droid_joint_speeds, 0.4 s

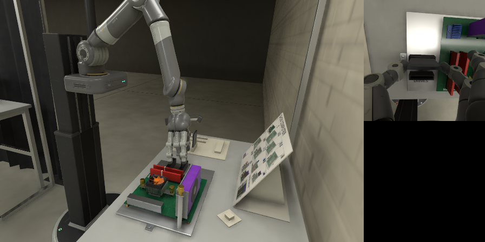R joints 3 47 -10 112 29 12 46, 597 -117 111, 21 -6 -98, 0 -100 6, 64, tips 0 -45 176, 30 95 176, 0 42 178, -30 94 176. Torso joints 957. Base. Camera 856 -947 566, -29 89 -34, 94 33 3

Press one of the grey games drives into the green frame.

[0.01, 0.01, 0.00, -0.01, 0.00, 0.00, 0.00, 0.56, 0.000, -0.043, 0.007, 0.000, 0.000, 0.000, 0.000, 0.060, 0.012, 0.000, 0.000, 0.000, 0.000, 0.000, 0.000, 0.000]
